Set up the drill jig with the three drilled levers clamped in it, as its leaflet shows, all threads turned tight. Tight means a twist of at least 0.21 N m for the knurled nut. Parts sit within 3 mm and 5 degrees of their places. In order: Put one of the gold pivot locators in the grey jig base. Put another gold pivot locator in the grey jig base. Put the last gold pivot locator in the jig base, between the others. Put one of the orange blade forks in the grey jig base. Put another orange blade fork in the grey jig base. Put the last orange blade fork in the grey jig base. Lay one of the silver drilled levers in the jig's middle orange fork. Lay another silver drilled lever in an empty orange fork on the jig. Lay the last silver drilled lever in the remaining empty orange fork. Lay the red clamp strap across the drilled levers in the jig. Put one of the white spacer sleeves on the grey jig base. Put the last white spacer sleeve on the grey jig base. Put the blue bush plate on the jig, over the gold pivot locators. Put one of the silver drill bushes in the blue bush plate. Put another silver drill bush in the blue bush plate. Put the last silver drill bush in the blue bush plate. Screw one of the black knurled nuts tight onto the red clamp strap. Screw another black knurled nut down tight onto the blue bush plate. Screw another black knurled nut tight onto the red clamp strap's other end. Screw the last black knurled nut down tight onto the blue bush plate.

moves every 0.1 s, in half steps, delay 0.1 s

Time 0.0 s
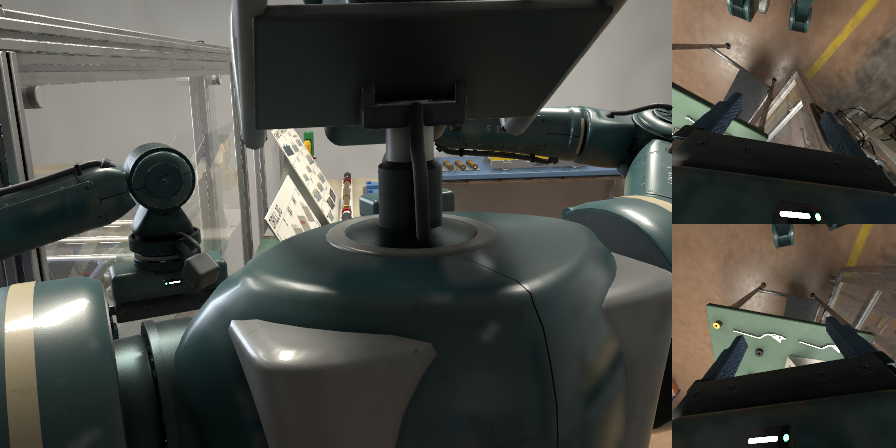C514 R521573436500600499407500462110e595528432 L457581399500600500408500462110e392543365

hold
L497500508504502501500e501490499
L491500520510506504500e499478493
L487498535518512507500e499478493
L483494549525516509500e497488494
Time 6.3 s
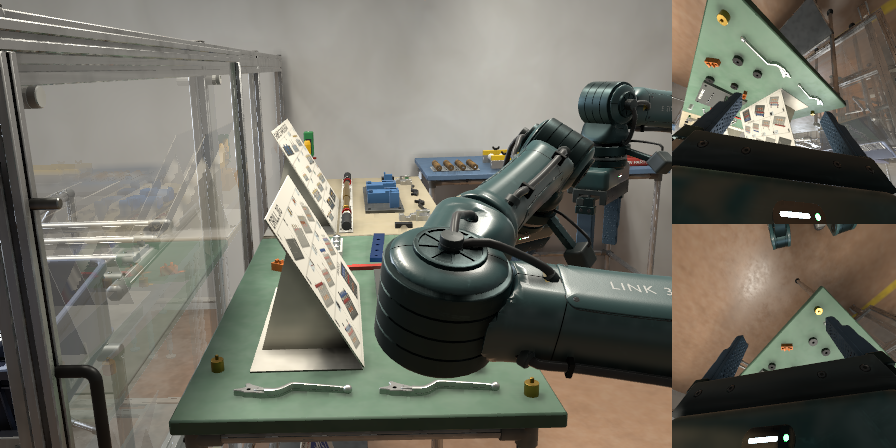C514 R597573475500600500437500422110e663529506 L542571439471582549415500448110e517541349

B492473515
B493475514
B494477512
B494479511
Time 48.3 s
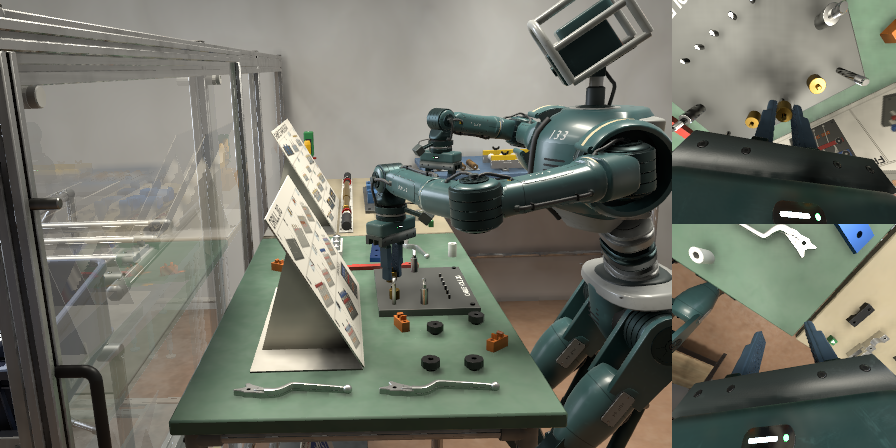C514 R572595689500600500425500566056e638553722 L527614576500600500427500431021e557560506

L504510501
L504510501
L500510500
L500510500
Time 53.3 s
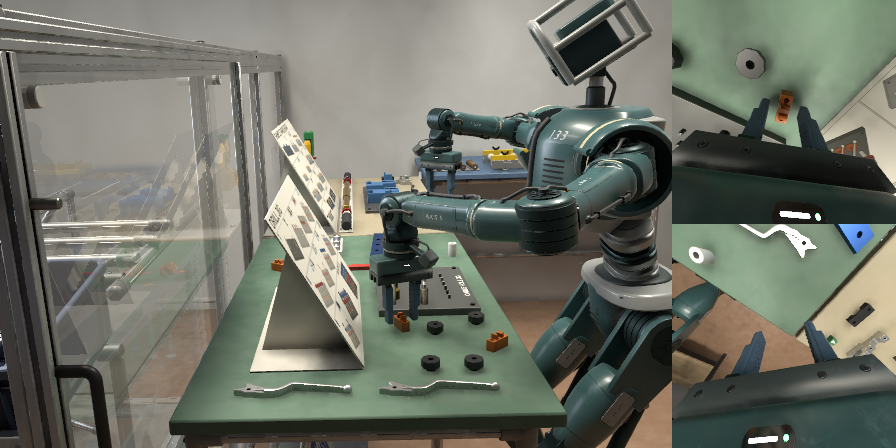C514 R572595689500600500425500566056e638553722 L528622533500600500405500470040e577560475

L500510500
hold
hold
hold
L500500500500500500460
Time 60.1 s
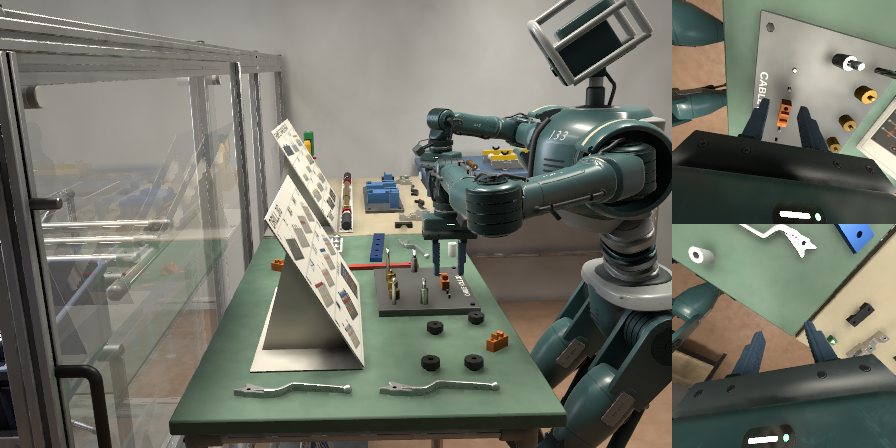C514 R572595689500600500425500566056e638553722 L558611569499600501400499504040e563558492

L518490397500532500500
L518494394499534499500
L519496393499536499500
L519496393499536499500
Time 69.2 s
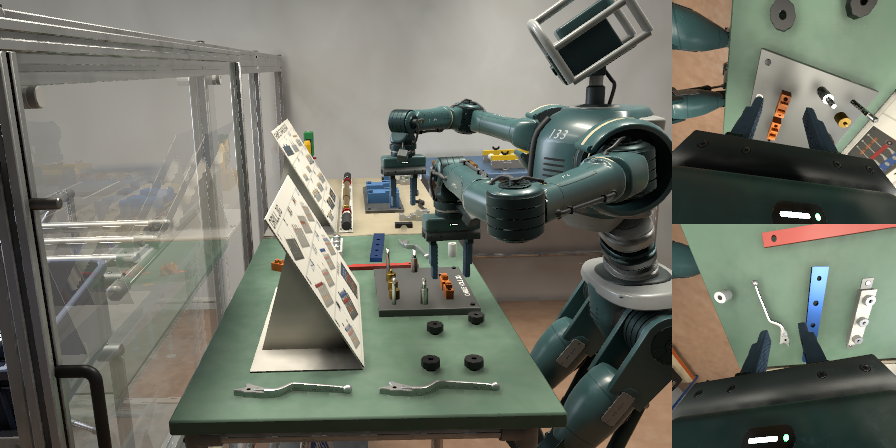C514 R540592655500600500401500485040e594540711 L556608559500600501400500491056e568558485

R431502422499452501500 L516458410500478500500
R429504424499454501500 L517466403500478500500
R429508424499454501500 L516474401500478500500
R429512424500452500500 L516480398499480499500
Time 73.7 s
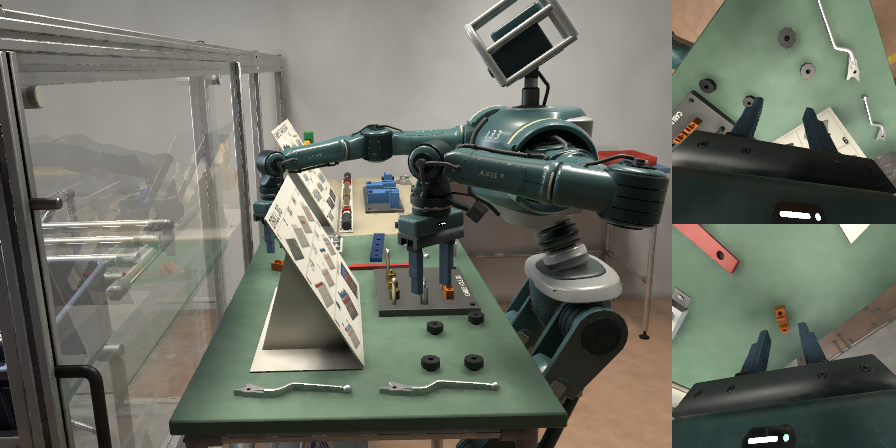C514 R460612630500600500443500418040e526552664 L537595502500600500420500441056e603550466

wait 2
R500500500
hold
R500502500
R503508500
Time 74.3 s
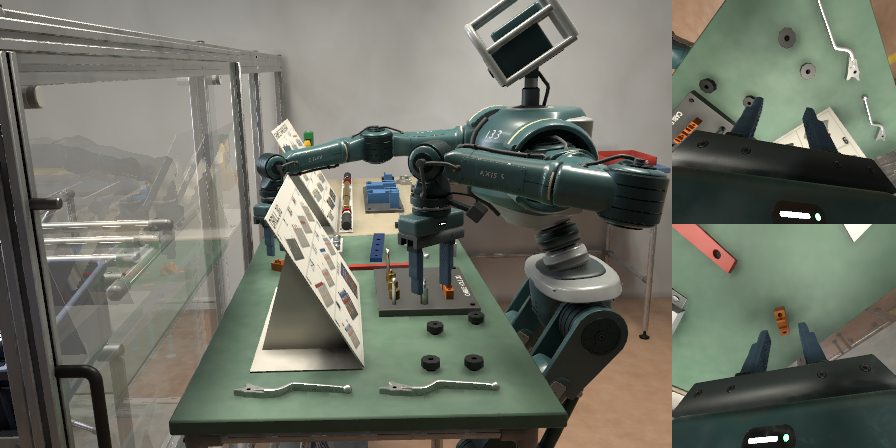C514 R460613630500600500443500418040e526553664 L537595502500600500420500441056e603550466

R503518500
R503532500
R503542500
R503538500
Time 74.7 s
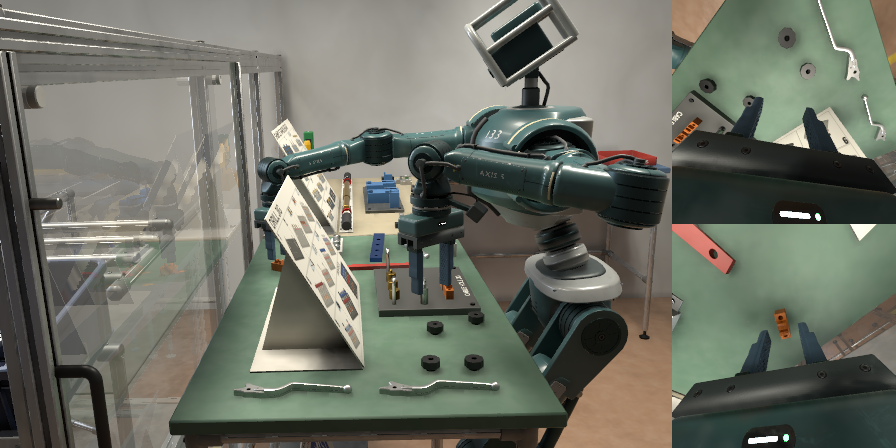C514 R460617630500600500443500418040e526554665 L537595502500600500420500441056e603550466

R503528500
R500516500
R500510500
hold
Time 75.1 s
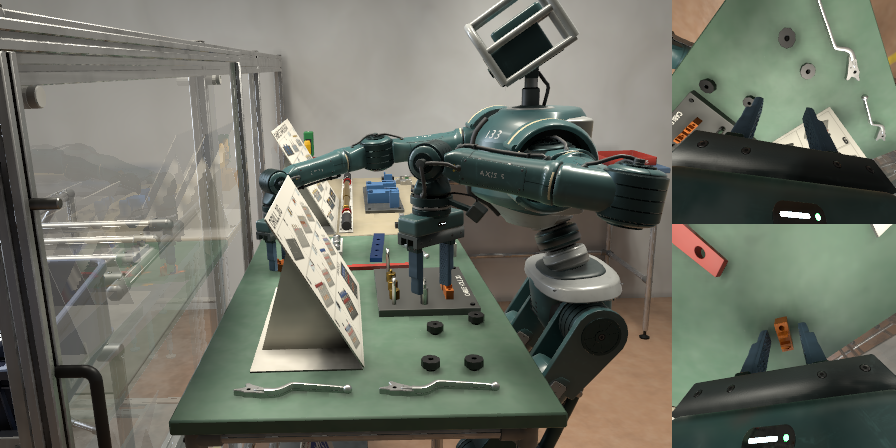C514 R460623630500600500443500418040e526558664 L537595502500600500420500441056e603550466

hold
hold
R500500500500500500460
hold
hold
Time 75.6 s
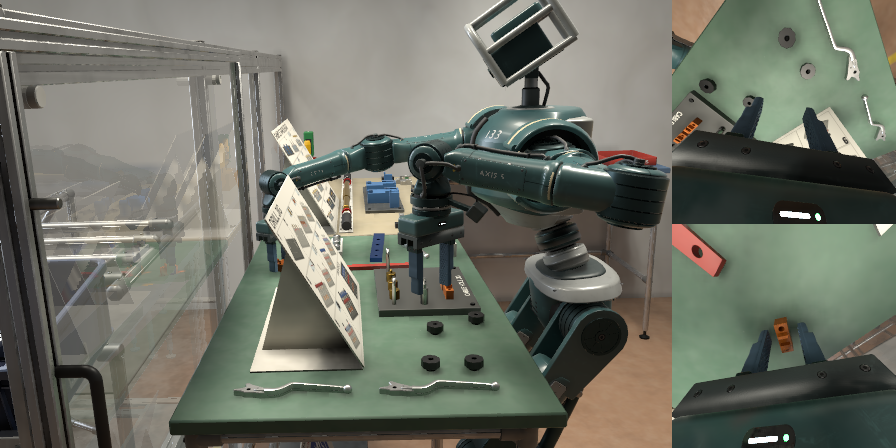C514 R460624630500600500443500418034e526558664 L537595502500600500420500441056e603550466

hold
hold
hold
R500494500500504500500
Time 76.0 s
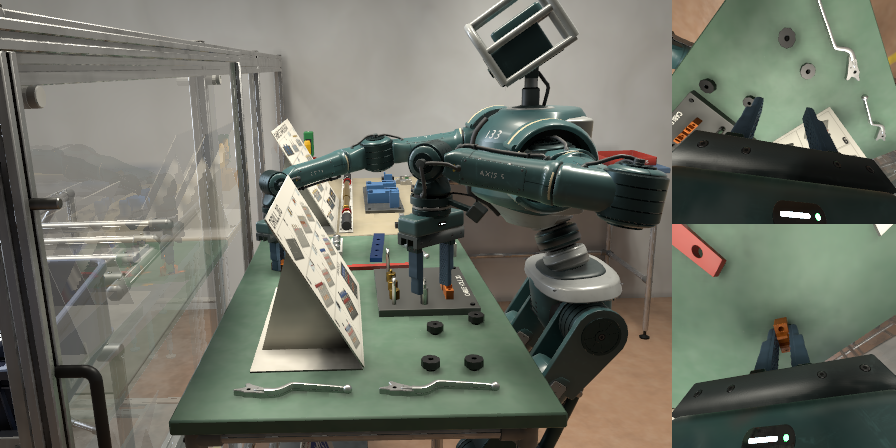C514 R460624630500600500443500418015e526558664 L537595502500600500420500441056e603550466

R500484500500512500500
R506466500500520500500
R516452499500522500500
R534440498500522500500
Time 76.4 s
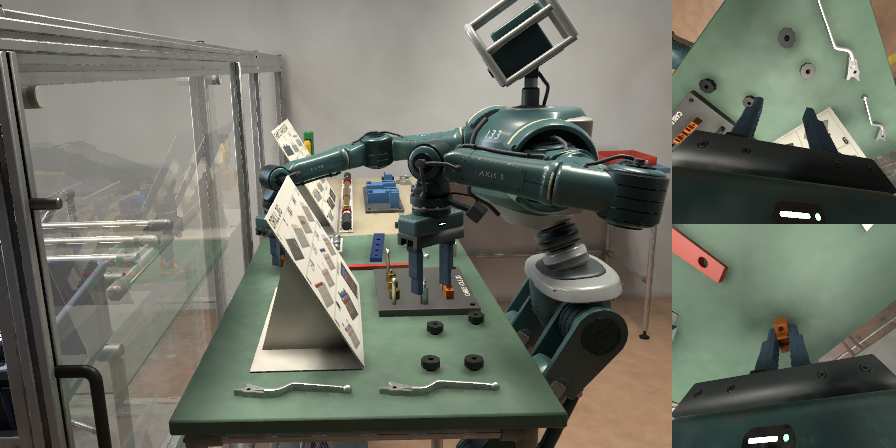C514 R461619629500600500435500424015e526556666 L537595502500600500420500441056e603550466

R558434497500522500500
R581436494500522500500
R598444492500522500500
R608456485499522499500
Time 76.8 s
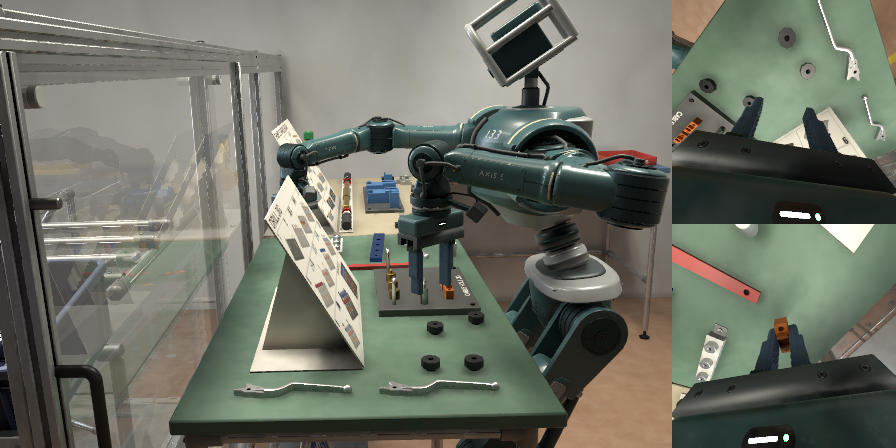C514 R475606628499600500424499435015e528548678 L537595502500600500420500441056e603550466

R611464480500522497500e522468549
R612472472500522497500e516470531
R611478468500522497500
R611486463500520497500
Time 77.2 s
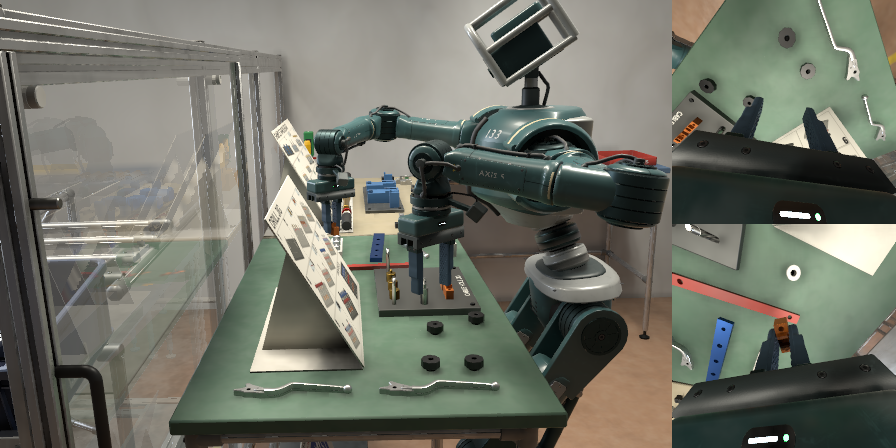C514 R497600624499600500414499448015e533541689 L537595502500600500420500441056e603549466

R611490457500520497500
R610494450500522500500
R607498447500522500500
R603504443499522499500e485486453
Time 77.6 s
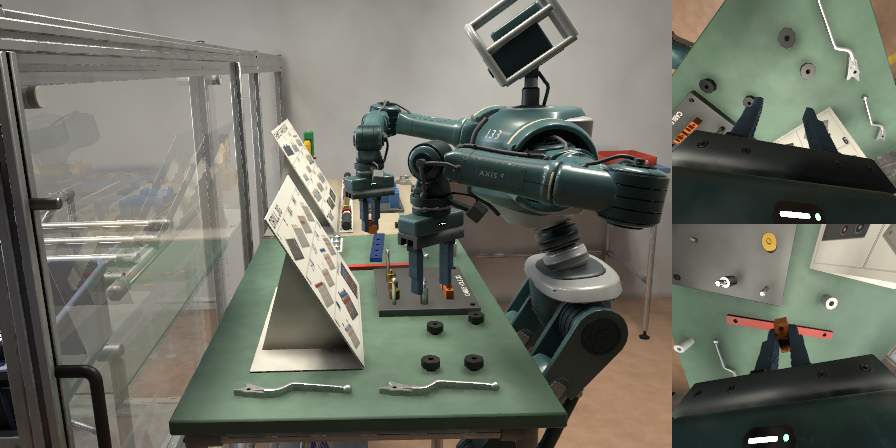C514 R520598614499600500407499462015e533538689 L537595502500600500420500441056e603550466

R602508438499522499500e483484439
R597514437500522497500e482488429
R595520437500522497500
R583526442499522499500
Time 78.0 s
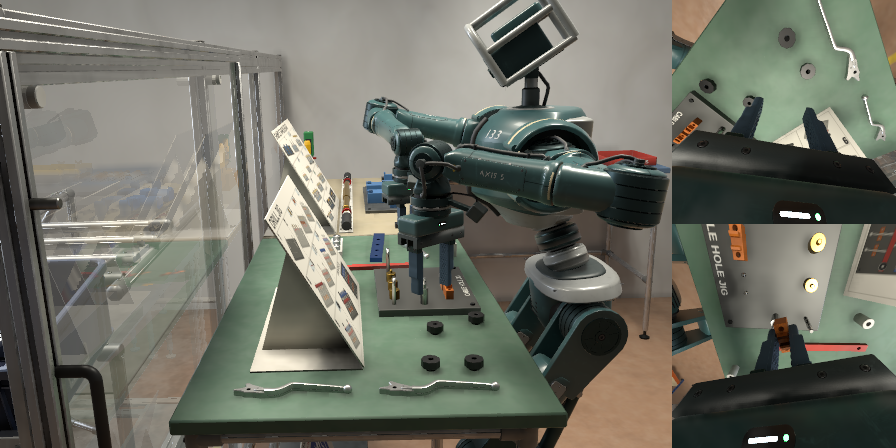C514 R541600601500600501403500477015e529535676 L537595502500600500420500441056e603550466

R570530449499522499500
R553534460499522499500
R534538472499522499500
R519538485499520499500
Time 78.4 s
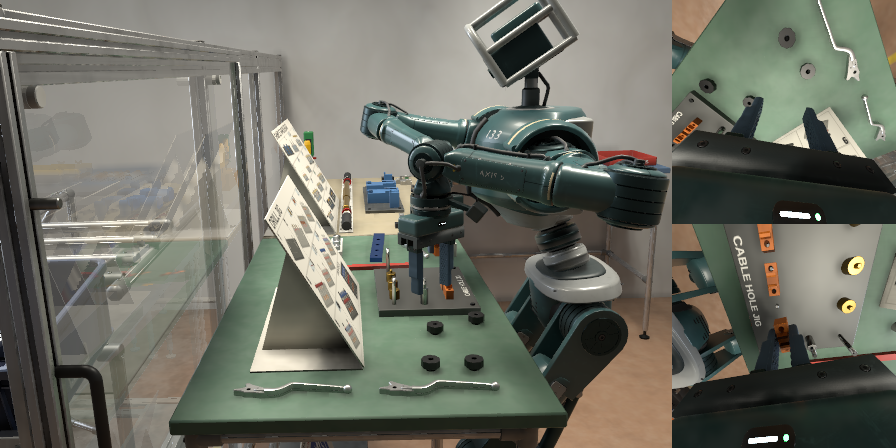C514 R554607592500600500400500493015e527536661 L537595502500600500420500441056e603550466

R509532495500514500500
R503522497500508500500
R501512499
hold
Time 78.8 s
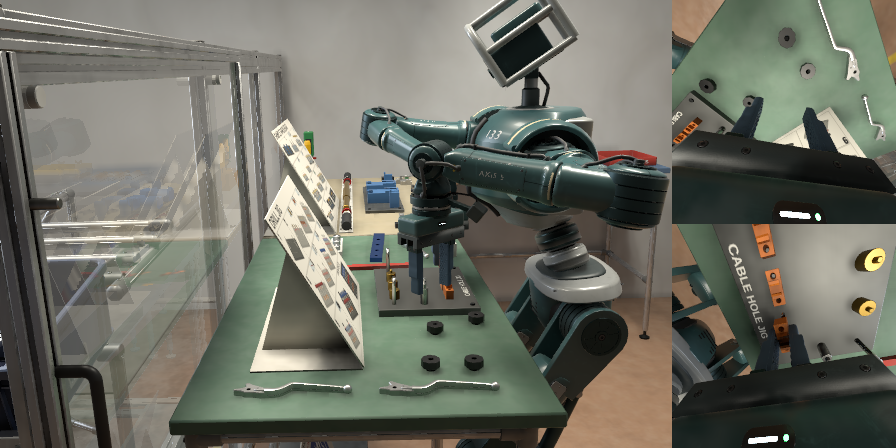C514 R556613590500600500400500502015e526540656 L537595502500600500420500441056e603550466

R499502501
hold
hold
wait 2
R500502500500502500500
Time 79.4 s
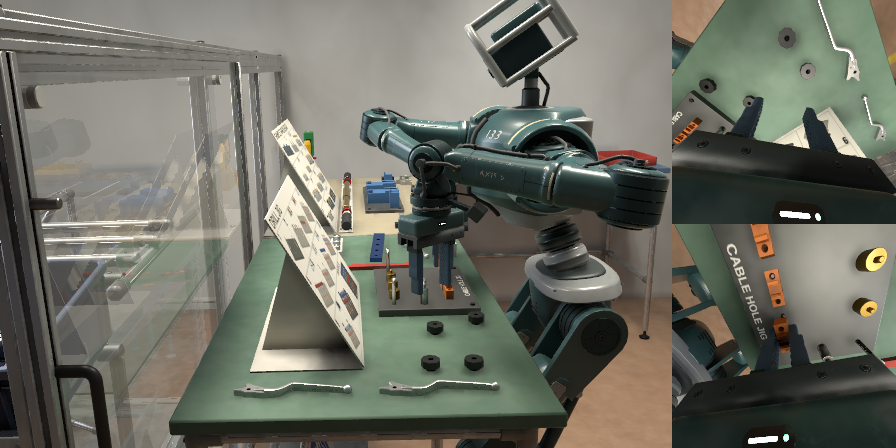C514 R556614590500600500400500502015e526540657 L537595502500600500420500441056e603550466

R497506500
R497508500501502501500
R500510500
R500510500
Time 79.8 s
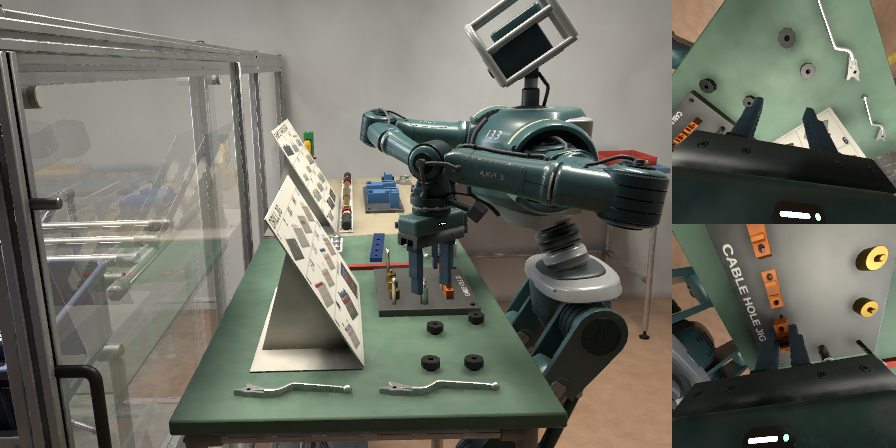C514 R556615590500600501400500504015e526541656 L537595502500600500420500441056e603550466

R500510500
R500510500
R500510500
R500510500
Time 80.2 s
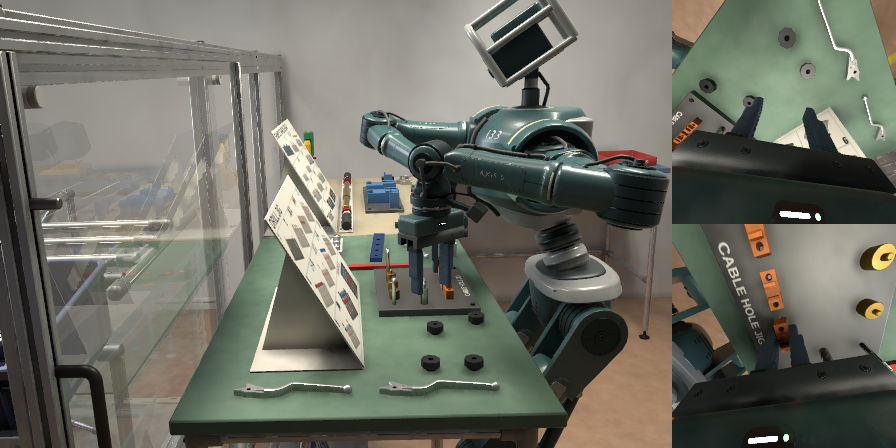C514 R556617590500600501400500504015e526542656 L537595502500600500420500441056e603550466

R501510499
R501510499
R500510500
R500510500
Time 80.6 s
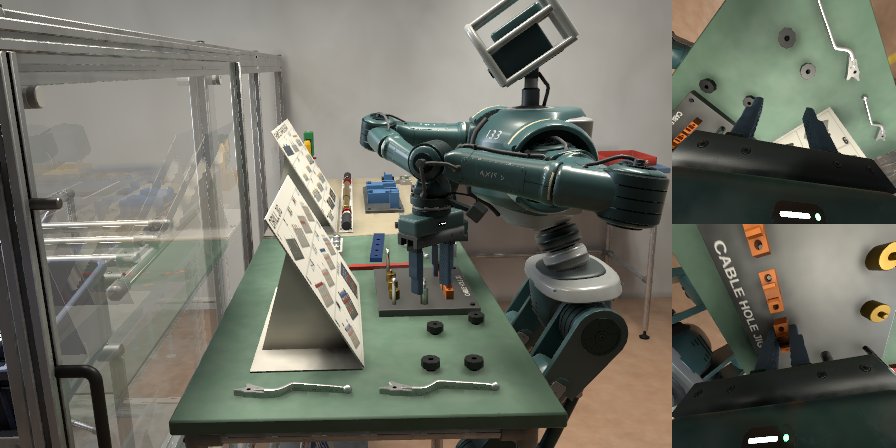C514 R556619590500600501400500504015e526543655 L537595502500600500420500441056e603550466

hold
R500504500
hold
hold
R500500500
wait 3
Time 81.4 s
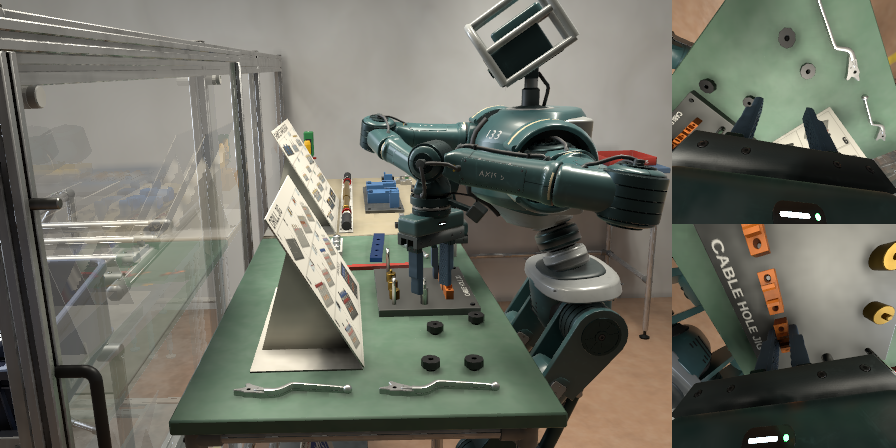C514 R556621590500600501400500504015e526544655 L537595502500600500420500441056e603550466

R500500500500500500540 L493500496500482500482
R501502499500500500540 L486500491500462500500
R501502499500500500540 L478500483500440500500
R500500500500500500532 L469500474500424500500
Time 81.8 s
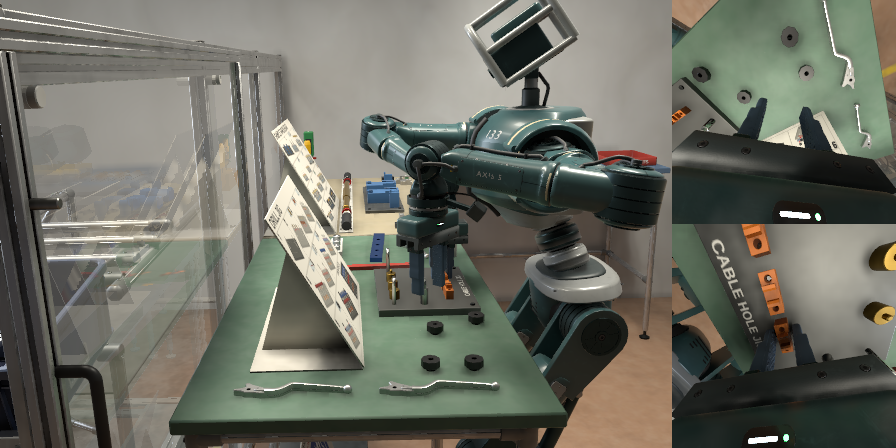C514 R556621590500600501400500504029e526544655 L535595501500600500432500427042e602550466

R499496501 L460500461500416500500
R500494500 L453502451500414500500
R500488500 L450502442499414501500
R500478500 L449502438499416501500
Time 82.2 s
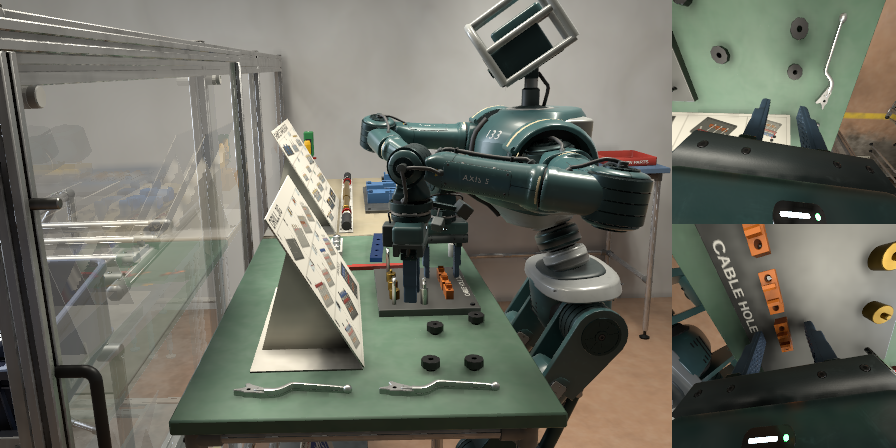C514 R556620590500600501400500504056e526544655 L527595492500600500486500401038e598550466

R497460503500510500500 L450502437500416500500
R491446508500520500500 L449504435500414500500
R475438526500526500500 L449504435499414501500
R460436544500526500500 L449504438499416501500
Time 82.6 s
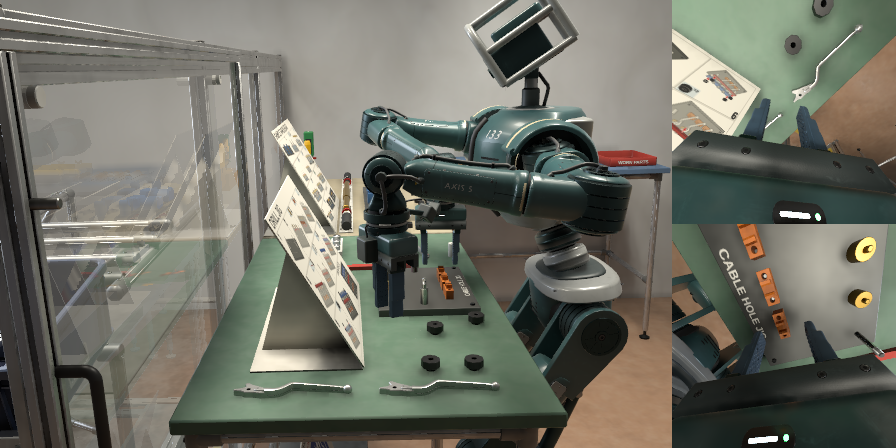C514 R555611592499600501401499513056e526540657 L516596479500600501546501411038e591552467

R449444568500526500500 L447504440499416501500
R447456584500524500500 L445506440497416500500e449502510
R454470597501524499500 L440508444497416500500e440502516
R463478603501526499500 L436508448499416501500e435502521
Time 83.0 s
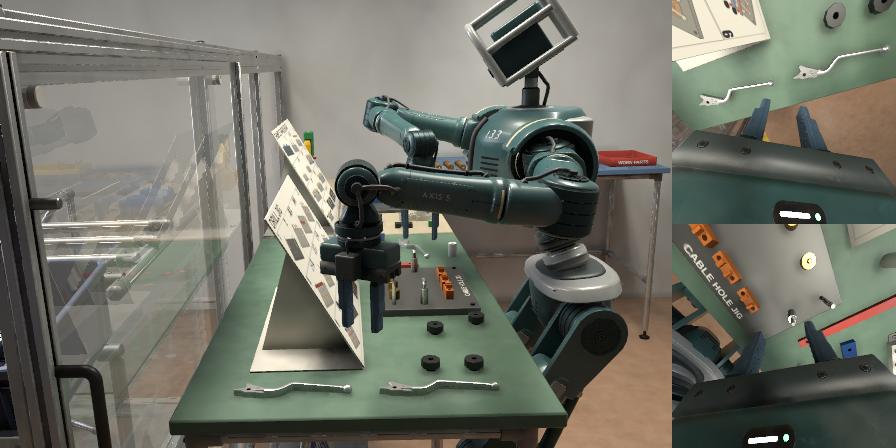C514 R545600606500600500405500531056e530534676 L505597466501600500589500454038e581553469

R474484608500526500500 L432512458499414501500e427504528
R482486609501526501500 L427514470499414501500e419502537
R489490610503526500500 L424518493497416500500e416500545
R494494612503524500500 L423520510497416503500e421504548
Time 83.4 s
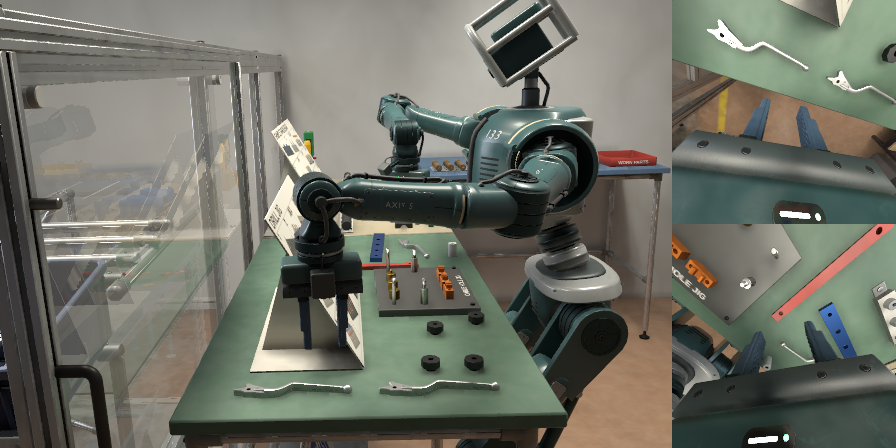C514 R540596629500600500413500548056e541533701 L490600459501600501599499515038e565554475

R499496615500524500500 L430524528497416503500e431506547
R502496615500526500500 L438528540499416501500
R503496613503526500500 L451528541497416500500
R506498613503526500500 L463530536497414500500
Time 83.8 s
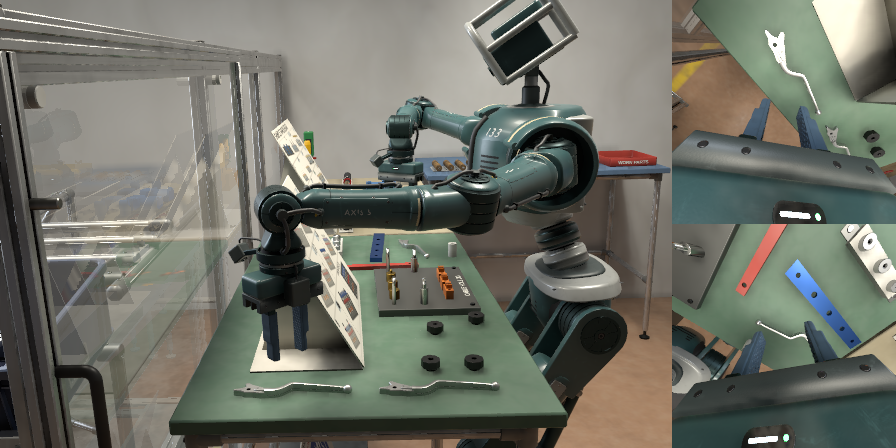C514 R540595653500600499423501564056e561537722 L477605465501600500572499569038e550554485

R506498613503526500500 L475530526499414501500
R506498613503526500500 L484528518499420501500
R506500613501526499500 L490524510499440501500
R503500613501526499500 L497520506500464500500
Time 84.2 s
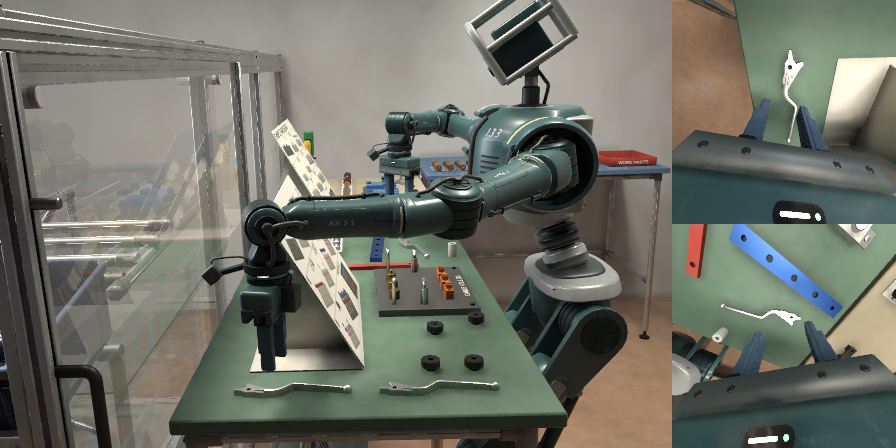C514 R542595676500600500436500577056e585545734 L472611470501600500522500598038e545557491

R501500613503526500500e588536507 L500512500500484500500
R498498607501524501500e571534501 Le501498499
R497498581500520500500 L500502500
R495498547501514499500 L500498500
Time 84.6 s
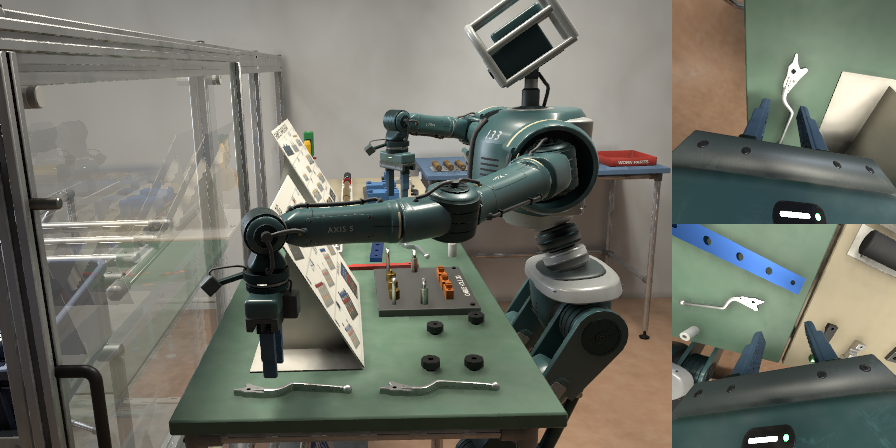C514 R542595698500600499451501587056e605553736 L472613470501600500511500599038e544559491

R495500518503508500500
R497500506
hold
hold
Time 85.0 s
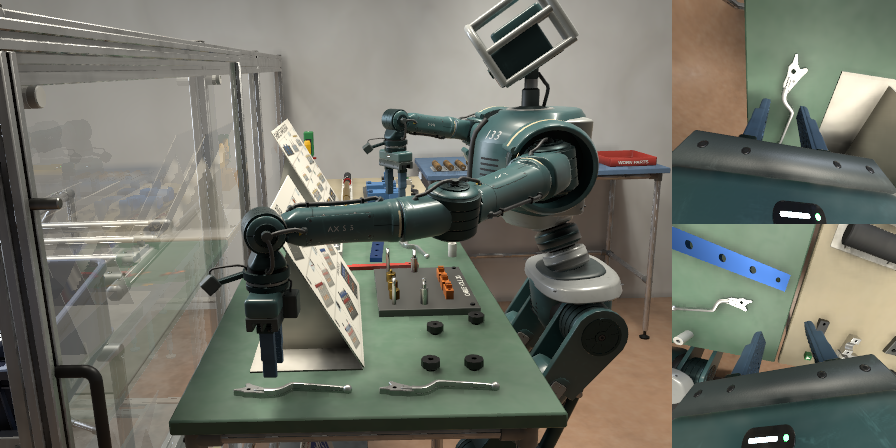C514 R542595702500600500455500589056e607554736 L472613470501600500511500599038e544558491

L497510500
L496520501500498500500
L494534503500496500500
L496544501
L497542500
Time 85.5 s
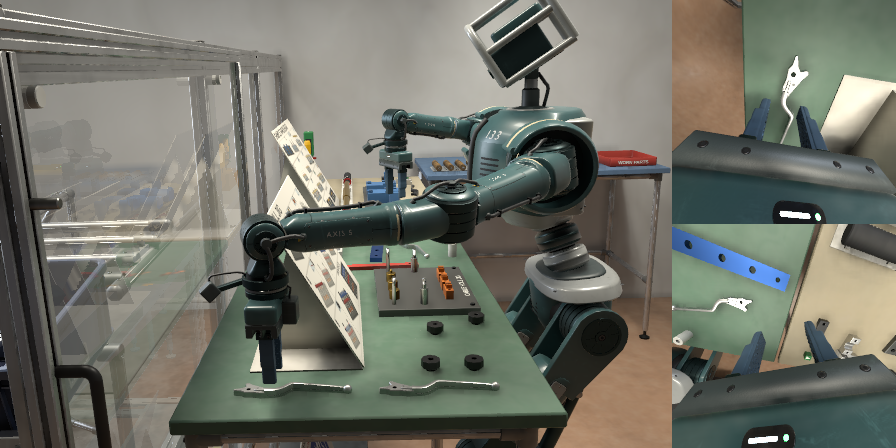C514 R542595702500600500455500589056e607554736 L471617471501600500509500600038e543560492

L499532499500498500500
L500518500
L500508500
hold
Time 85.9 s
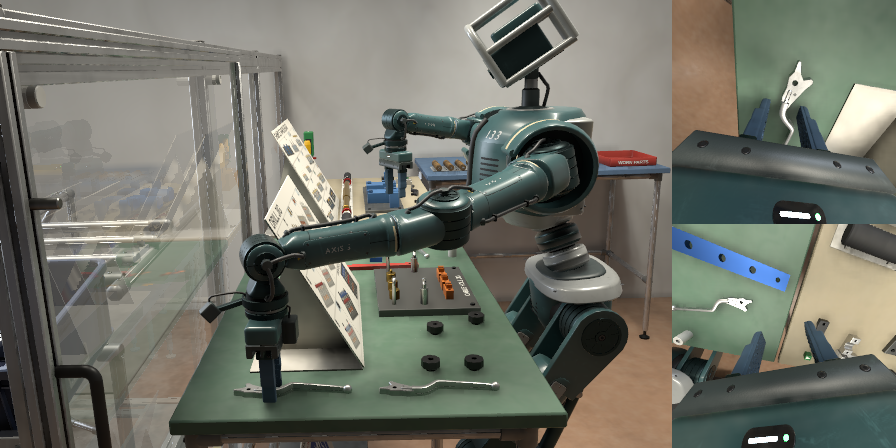C514 R542595702500600500455500589056e607554736 L471624471501600500508500600038e542563495

hold
L500500500
hold
L500500500500500500462
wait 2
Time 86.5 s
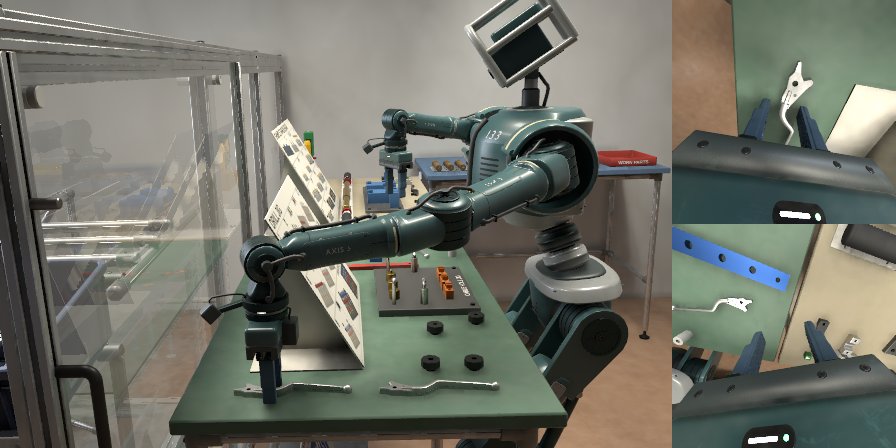C514 R542595702500600500455500589056e607554736 L471624471501600500508500600035e542563495

hold
hold
hold
hold
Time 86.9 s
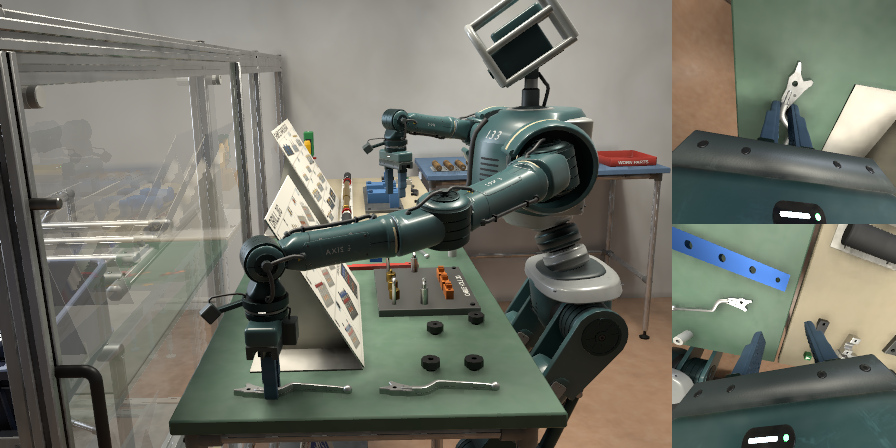C514 R542595702500600500455500589056e607554736 L471624471501600500508500600012e542563495

L503496497
L507490496
L517484489
L529480484
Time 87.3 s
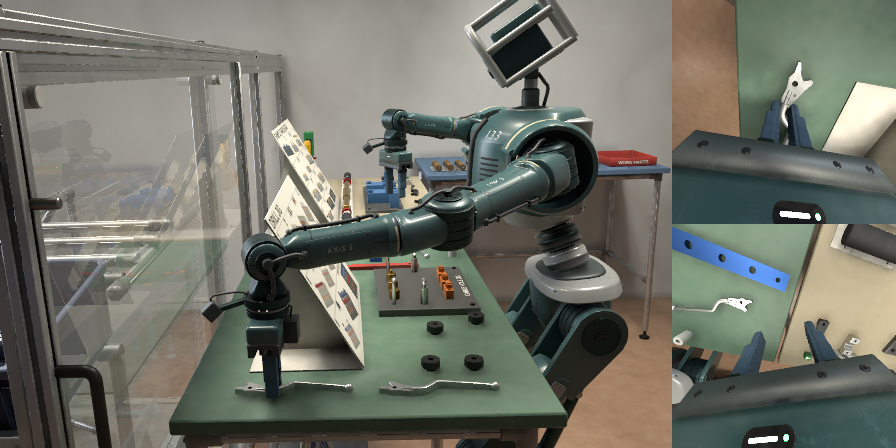C514 R542595702500600500455500589056e607554736 L472623470500600500508500600012e543563493

L543478475500500500500
L554474473500504500500
L563472473500518500500
L566472476501538499500
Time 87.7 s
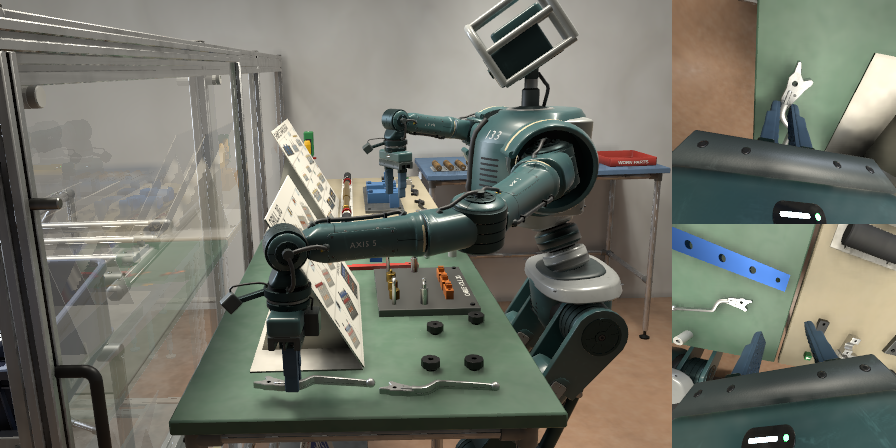C514 R542595702500600500455500589056e607554736 L481618465500600499511501599012e553562483

L567472480501560499500e572480456
L568470484501578499500
L572470491501586499500
L572470500501588499500
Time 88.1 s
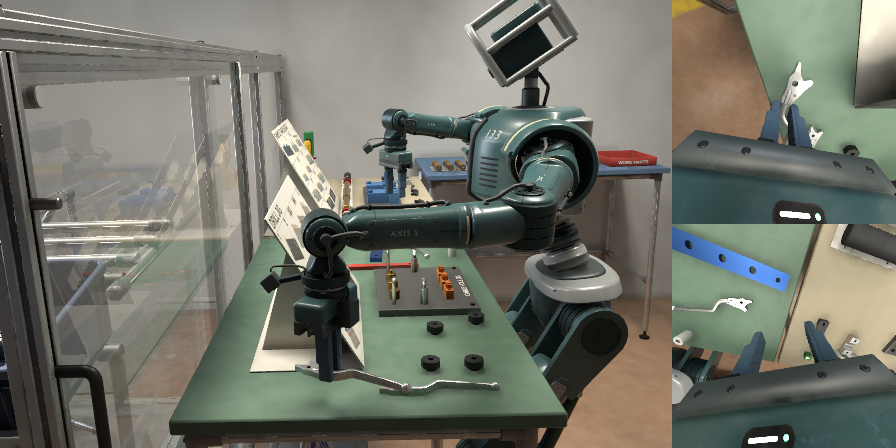C514 R542595702500600500455500589056e607553736 L495612461500600499554501584012e568558474

L569470511501586499500
L566470522501586499500
L562472532501588499500
L557474542501588499500
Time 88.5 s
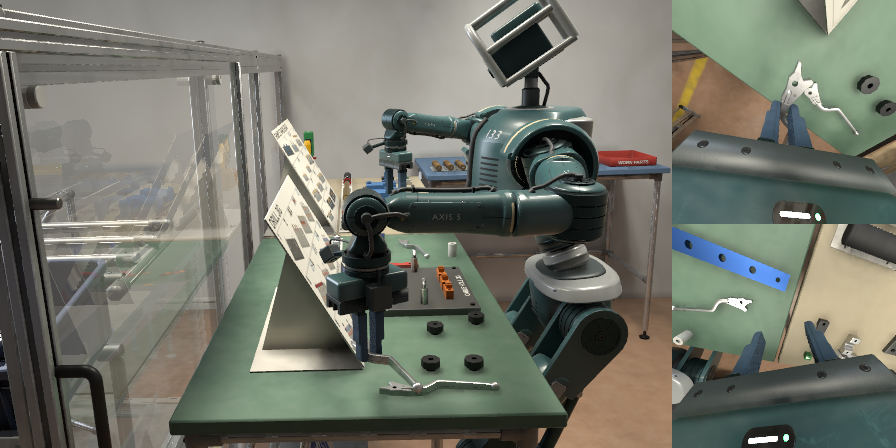C514 R542595702500600500455500589056e607553736 L510606464500600499593501535012e584554468

L548476553501586499500
L543476562501586499500
L536480566501588499500
L530482568501588499500
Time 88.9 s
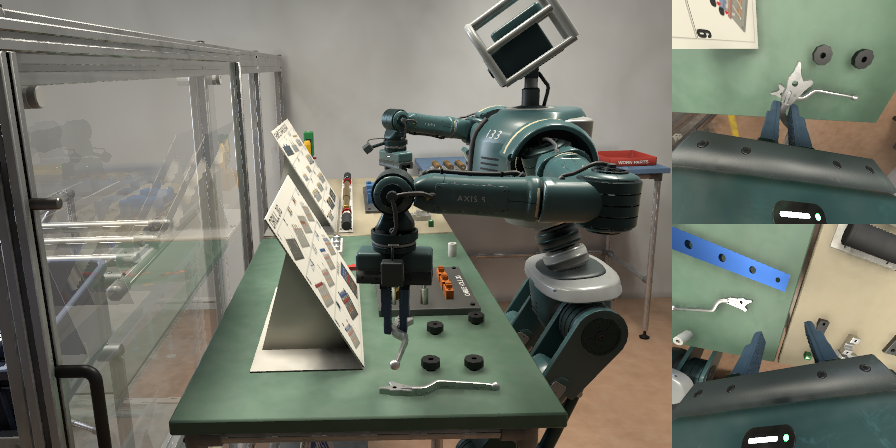C514 R542595702500600500455500589056e607553736 L520601475499600499596500473012e595551466

L524484571501586499500
L523486573501586499500
L520490575501586499500
L517490575500586500500
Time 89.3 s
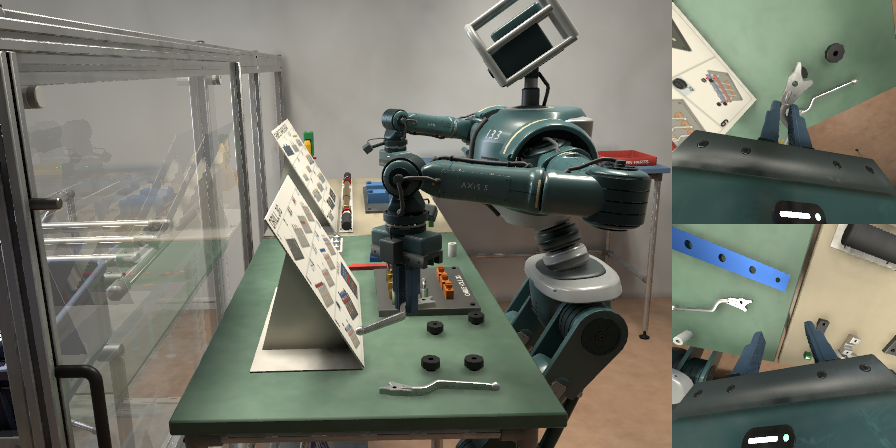C514 R542595702500600500455500589056e607553736 L526598490500600500561500421012e598550466

L514492575500588500500
L513492577501588499500
L513494577501586499500
L510494577501586499500
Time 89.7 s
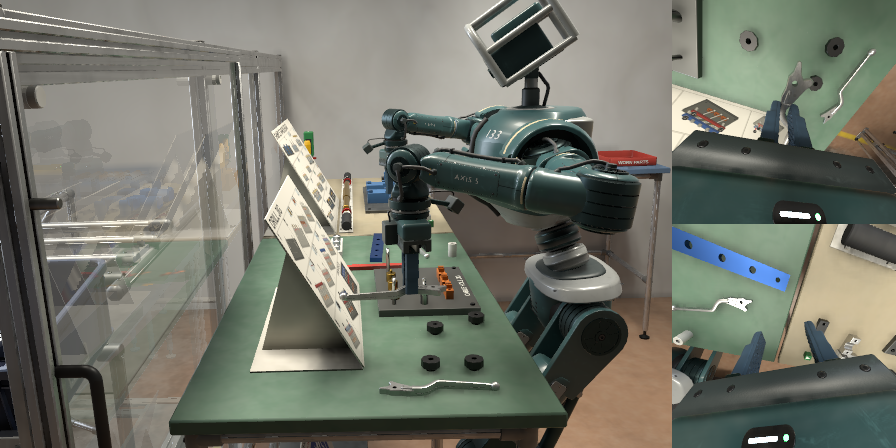C514 R542595702500600500455500589056e607553736 L529596506500600500502500400012e594551466

L508496575500586500500e455508505
L507498577500586500500e449506508
L508498578501586499500e442508512
L508500578501588499500e437508516
